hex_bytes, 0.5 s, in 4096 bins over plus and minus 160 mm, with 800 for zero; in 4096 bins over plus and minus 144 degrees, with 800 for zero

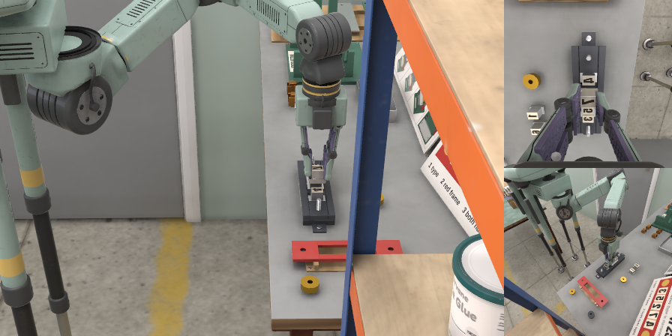R 112 742 1156, 0 100 0, -100 0 -1, 20. Camera 1601, 0 54 84, 100 1 0

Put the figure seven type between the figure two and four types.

8027F48877FE7FD7FFE9D
